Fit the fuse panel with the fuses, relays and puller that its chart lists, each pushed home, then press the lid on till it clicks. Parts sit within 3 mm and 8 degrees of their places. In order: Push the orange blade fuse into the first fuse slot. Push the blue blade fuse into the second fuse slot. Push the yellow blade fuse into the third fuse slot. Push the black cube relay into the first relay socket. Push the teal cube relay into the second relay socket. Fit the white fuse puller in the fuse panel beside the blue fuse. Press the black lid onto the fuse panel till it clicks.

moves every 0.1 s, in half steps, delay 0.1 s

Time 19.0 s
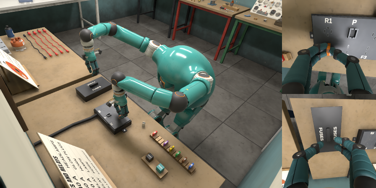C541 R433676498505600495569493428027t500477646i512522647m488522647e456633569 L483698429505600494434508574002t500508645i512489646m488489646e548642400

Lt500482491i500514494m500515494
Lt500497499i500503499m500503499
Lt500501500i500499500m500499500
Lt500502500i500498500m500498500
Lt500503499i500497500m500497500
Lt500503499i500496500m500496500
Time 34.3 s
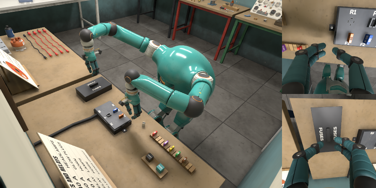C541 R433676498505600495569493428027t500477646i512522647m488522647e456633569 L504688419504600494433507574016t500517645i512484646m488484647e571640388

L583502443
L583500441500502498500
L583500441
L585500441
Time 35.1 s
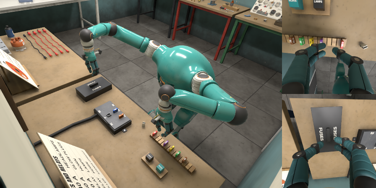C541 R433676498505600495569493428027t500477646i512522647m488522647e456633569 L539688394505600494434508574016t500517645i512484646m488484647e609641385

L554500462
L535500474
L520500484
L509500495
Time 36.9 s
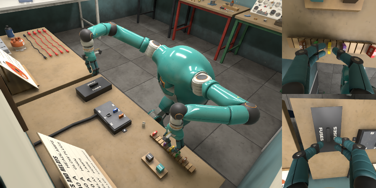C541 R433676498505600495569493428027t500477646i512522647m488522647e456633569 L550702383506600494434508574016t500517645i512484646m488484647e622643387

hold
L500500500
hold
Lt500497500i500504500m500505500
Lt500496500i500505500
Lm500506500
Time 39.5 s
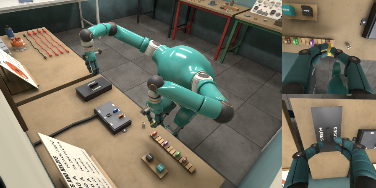C541 R433675498505600495569493428027t500477646i512522647m488522647e456633569 L521681406506600494434509574002t500511644i512491646m488491646e583637386

L416500567
L416500567
L414500567
L414500567
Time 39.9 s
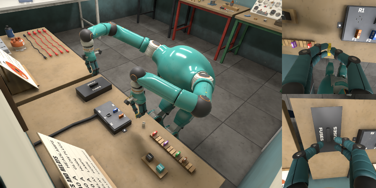C541 R433676498505600495569493428027t500477646i512522647m488522647e456633569 L504682419506600494433509574002t500511644i512491646m488491646e567637391

L416500567
L416500567e419492564
L416500565
L416500567
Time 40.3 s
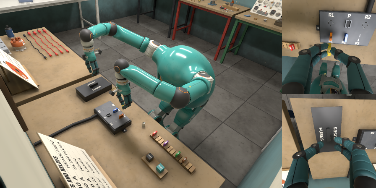C541 R433676498505600495569493428027t500477646i512522647m488522647e456633569 L485682434506600494433509574002t500511644i512491646m488491646e547636403

L421508562
L432520553
L456534533
L478542516
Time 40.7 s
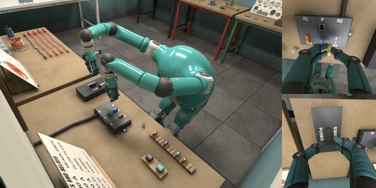C541 R433676498505600495569493428027t500477646i512522647m488522647e456633569 L468684448506600494433509574002t500511644i512491646m488491646e531637420

L494536503
L500526500
L500512500
hold
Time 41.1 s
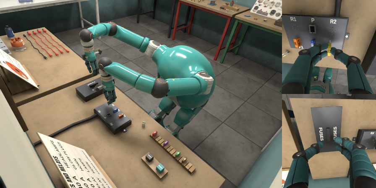C541 R433676498505600495569493428027t500477646i512522647m488522647e456633569 L466691450506600494434508574002t500511644i512491646m488491646e529641422

L500500500
hold
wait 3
L500506498500504500500
L502514498
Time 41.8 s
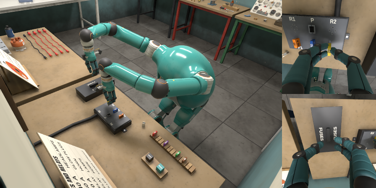C541 R433676498505600495569493428027t500477646i512522647m488522647e456633569 L465692450505600494434508574002t500511644i512491646m488491646e529642421

L502514498
L500510500
L498508500500502500500
L500508500
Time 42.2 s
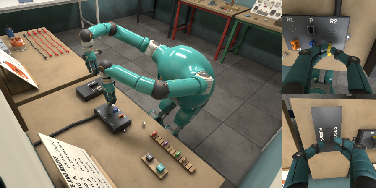C541 R433676498505600495569493428027t500477646i512522647m488522647e456633569 L466695449505600494435508576002t500511644i512491646m488491646e529643421

L500510500
L500510500
L500508500
hold
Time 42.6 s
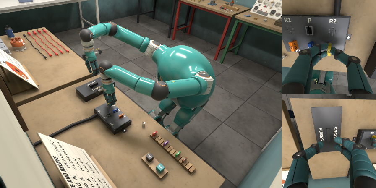C541 R433675498505600495569493428027t500477646i512522647m488522647e456633569 L466696450505600494436508576002t500510644i512491646m488491646e529644420

hold
L500510500
L500516500
L500520498
L500520498
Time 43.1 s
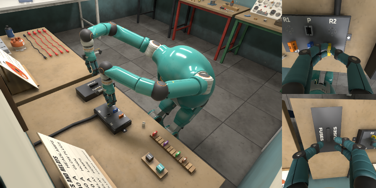C541 R433675498505600495569493428027t500477646i512522647m488522647e456633569 L466697450505600494435508576002t500510644i512491646m488491646e529644420

L500524500500500500500
L500526500
L500526498
L500522498
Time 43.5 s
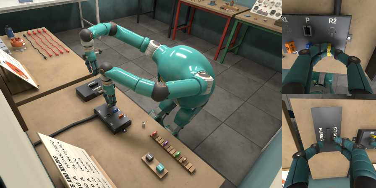C541 R433675498505600495569493428027t500477646i512522647m488522647e456633569 L466698450504600494435507576002t500510644i512491646m488491646e529645420

L500516498
L500508498
L500500498
L500494498
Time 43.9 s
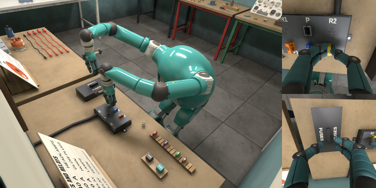C541 R433676498505600495569493428027t500477646i512522647m488522647e456633569 L466698450505600494435508576002t500510644i512491646m488491646e529645420

L500494500
hold
hold
L500500500
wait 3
Lt500483491i500514494m500515493
Lt500497499i500503499m500503499
Lt500501500i500499500m500499500
Lt500502500i500498500m500498500
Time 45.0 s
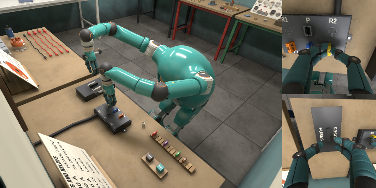C541 R433675498505600495569493428027t500477646i512522647m488522647e456633569 L466698450505600494435508576003t500511645i512490646m488491646e529645420

Lt500503500i500497500m500497500
Li500497500m500497500
hold
Lt500501500i500497500m500496500
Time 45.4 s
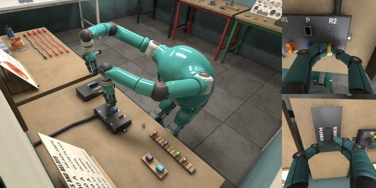C541 R433676498505600495569493428027t500477646i512522647m488522647e456633569 L466698450505600494435508576011t500515645i512487646m488487647e529645420

Lt500502500
hold
L500494500i500499500
L502480498
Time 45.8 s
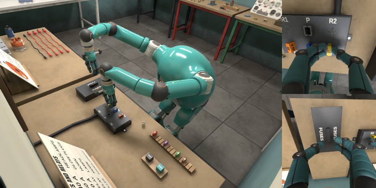C541 R433676498505600495569493428027t500477646i512522647m488522647e456633569 L466698449505600494435508576015t500517645i512484646m488484647e529645420

L507466491
L519460474
L533464455t500508500i500492500m500493500
L547474435t500509500i500491500m500491500
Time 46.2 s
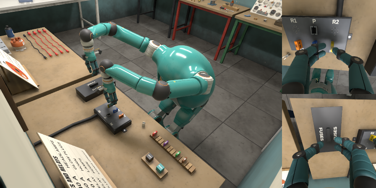C541 R433676498505600495569493428027t500477646i512522647m488522647e456633569 L468692447505600494436508576016t500517645i512484646m488484647e532642418

L557486420502498500500
L562496414
L564500414
L561500416
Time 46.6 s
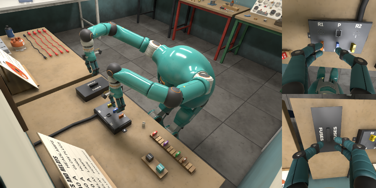C541 R433676498505600495569493428027t500477646i512522647m488522647e456633569 L479688431504600495435507575033t500526645i512476646m488476647e544641404

L561500416
L561500416
L562500414500498500500e575500462
L562502414e576496468
